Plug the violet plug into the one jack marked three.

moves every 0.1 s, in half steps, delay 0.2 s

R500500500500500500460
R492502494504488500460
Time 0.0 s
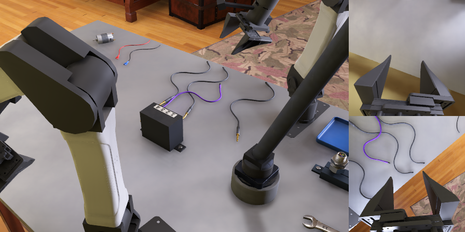C537 R538622499458589516466468589075 L417624383500581558572541444075

R478502486511470500468
R464504473520444500500
R454506462526424501500
R447508452532410501500
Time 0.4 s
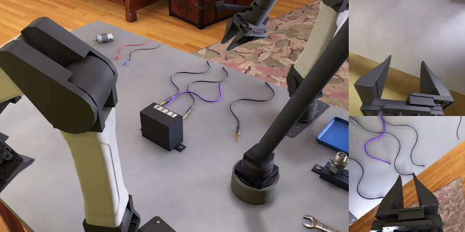C537 R536623497456589514456465582029 L417624383500581558572541444075

R443508451534408502500
R441510450535406505500
R441510450536406507500
R444512449537406510500
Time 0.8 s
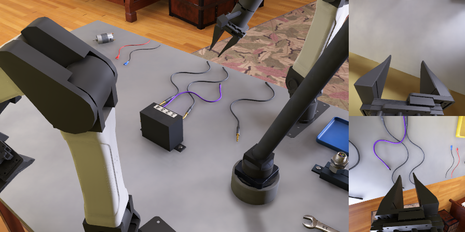C537 R526624489450586505421452538029 L417624383500581558572541444075

R445514451537406510500
R445516451536406512500
R444516449537408514500
R444516444538408519500
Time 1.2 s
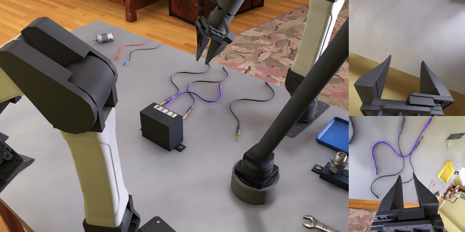C537 R515626479445583493420445475029 L417624383500581558572541444075

R446514443537408521500
R445514443537408521500
R444516444536410523500
R443518446536410527500
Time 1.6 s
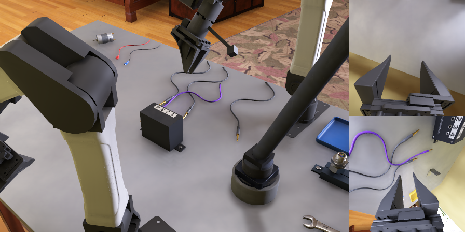C537 R505629469444580479457450424029 L417624383500581558572541444075

R446520450535410529500
R445522451534410533500
R445524451533410534500
R449524453531416534500
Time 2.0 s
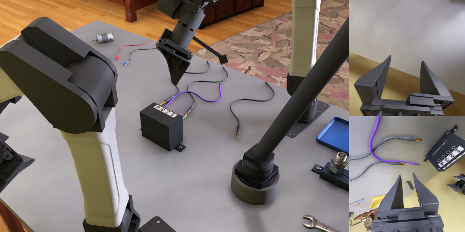C537 R495633460446577466515469406029 L417624383500581558572541444075

R457526459526426531500
R469526466518444523500
R481526474511464516500
R489522484506482507500
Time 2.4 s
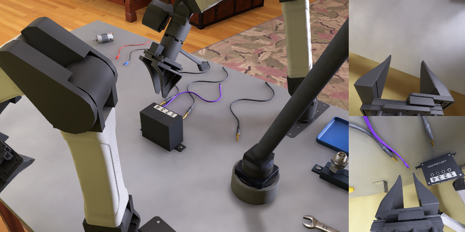C537 R486637451452574453564494424029 L417624383500581558572541444075

R494516493
hold
hold
R497504497
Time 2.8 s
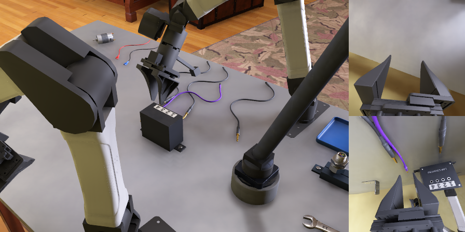C537 R484641449454573450573499431029 L417624383500581558572541444075

R487510485498500505500
R476518474496502509500
R474526471494502508500
R479528473
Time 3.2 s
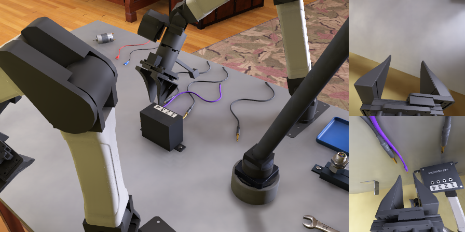C537 R482642447452572450573500431029 L417624383500581558572541444075

R486524483497500503500
R491520490499500502500
hold
hold
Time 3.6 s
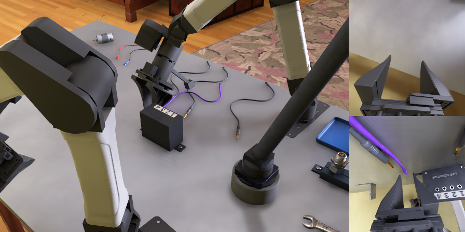C537 R479647443449569449572501431029 L417624383500581558572541444075

hold
R500502500500502500470
hold
hold
R502504501
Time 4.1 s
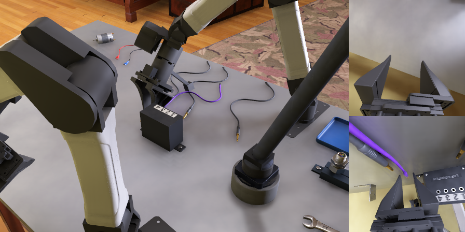C537 R479648443449569448572501430023 L417624383500581558572541444075

R505494504
R513476510500498500500
R533458515
R561448516499496502500
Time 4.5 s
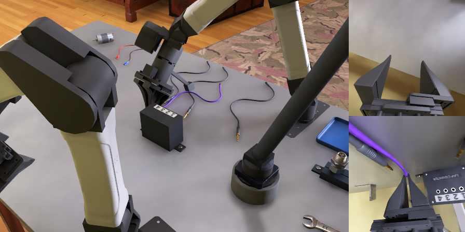C537 R479647443449569449572501430006 L417624383500581558572541444075

R583454504500494500500
R595466488500494500500
R581478470499494502500
R551488455
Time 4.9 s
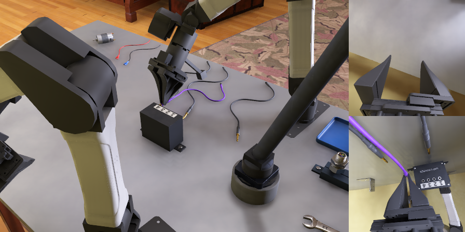C537 R490638445450569447574501432006 L417624383500581558572541444075

R520494454499496502500
R498496466
R491498481
R493498490
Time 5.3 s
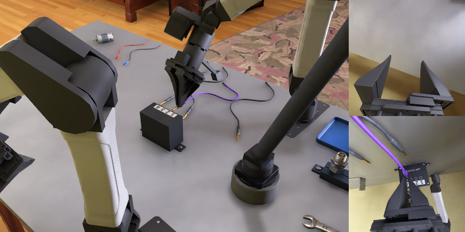C537 R499636438451568446575501434006 L417624383500581558572541444075

hold
hold
R494496489503498497500
R490494478504498495500
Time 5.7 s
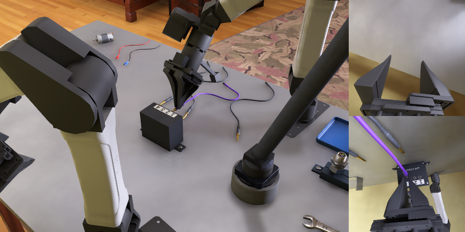C537 R498636436452568445576501435006 L417624383500581558572541444075

R490494478
R493496486
R493498490
R491496491499498502500
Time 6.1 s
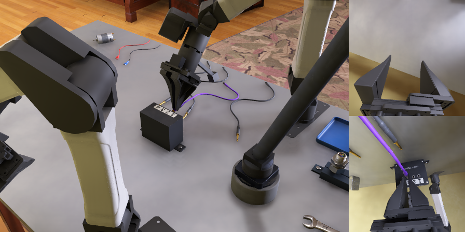C537 R497635433453570446576501435006 L417624383500581558572541444075

R488496488497498503500
R487494485496498505500
R487492485
hold
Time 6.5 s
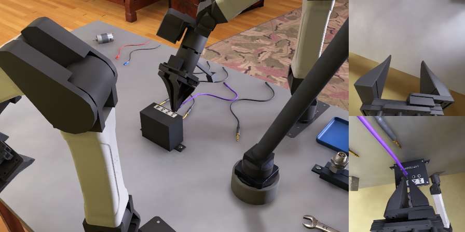C537 R496635432454571446576501435006 L417624383500581558572541444075

hold
hold
hold
R479482478491494511500
R466470463487490518500
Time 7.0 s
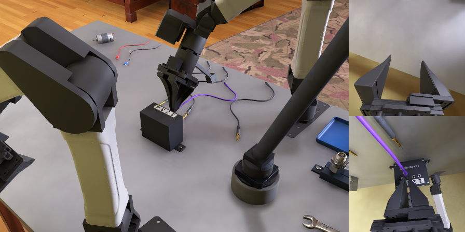C537 R495635431454570446576501435006 L417624383500581558572541444075

R456458452482486525500
R448448444480482530500
R447442442478482534500
R445436436477478538500
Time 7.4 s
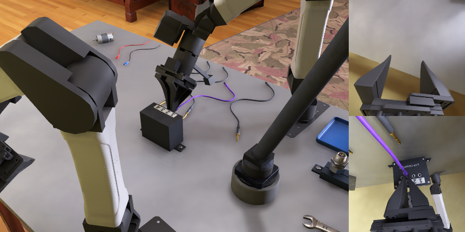C537 R493635429453569445577502436006 L417624383500581558572541444075

R442432435474476539500
R445428436474476539500
R446428439
hold
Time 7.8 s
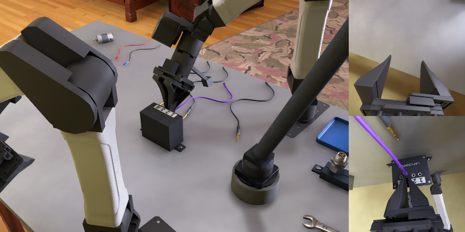C537 R492635427452569445577502436006 L417624383500581558572541444075

R448428440
hold
R449430442472476538500
R459444455477480531500
R470458469480486524500
R482472481487490514500
R492486492491496505500
R507498503497500497500
R519508511502504490500
R521510512502504490500
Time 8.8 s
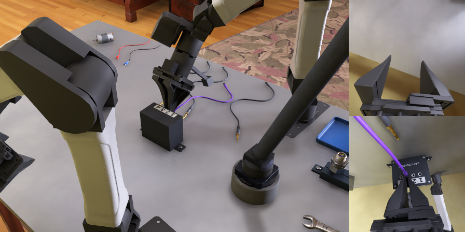C537 R492635428453570447576502435006 L417624383500581558572541444075

hold
R514504502501502494500
R508500497499500497500
R508500497499500497500
R507500499
R507500499499500497500
hold
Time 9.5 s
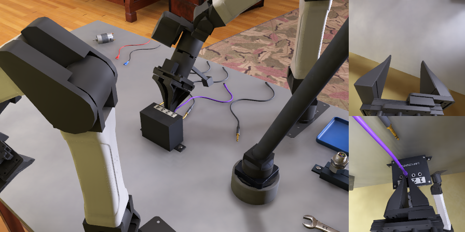C537 R492635428452570446576502435006 L417624383500581558572541444075

R507500499499500497523
hold
R508496501
R514482508
R518464519
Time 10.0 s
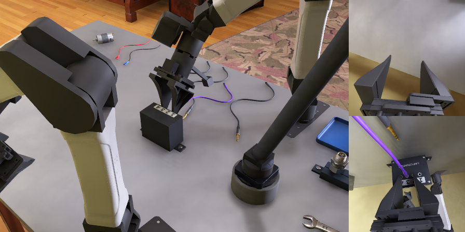C537 R493635428453570446576502435029 L417624383500581558572541444075

R527444534
R532432545
R532434545502500501500
R528446536
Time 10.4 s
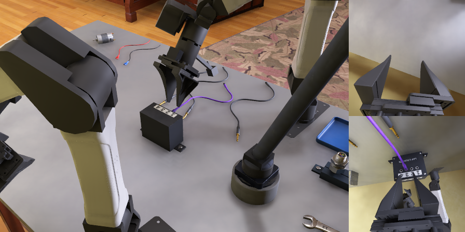C537 R496629431453570446576501435029 L417624383500581558572541444075

R520464524
R511480509
hold
hold
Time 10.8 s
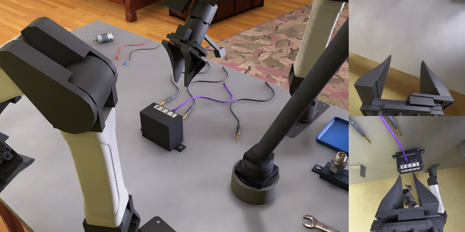C537 R501619439453571447576501435029 L417624383500581558572541444075

R500498500
hold
hold
hold
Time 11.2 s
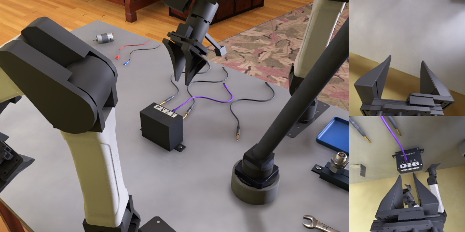C537 R501618439453571447576501435029 L417624383500581558572541444075

hold
hold
hold
hold
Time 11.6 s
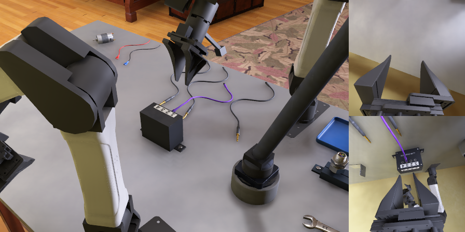C537 R501618439453571447576501435029 L417624383500581558572541444075

done
